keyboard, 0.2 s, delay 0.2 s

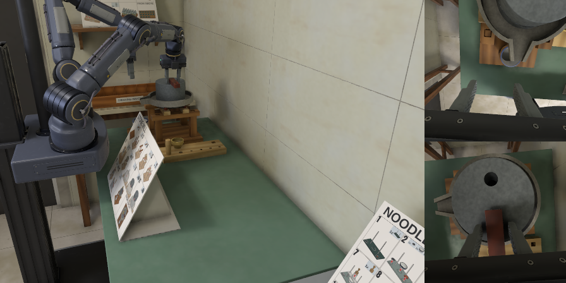R -181 418 1635, -8 97 24, 94 0 34, 42. L -381 404 1676, 1 100 0, 34 0 -94, 60. Base. Camera 726, 0 41 91, 100 -1 0

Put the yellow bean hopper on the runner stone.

R> d5 r22 s28 k1 e4 j1 z3 L> d1 s1
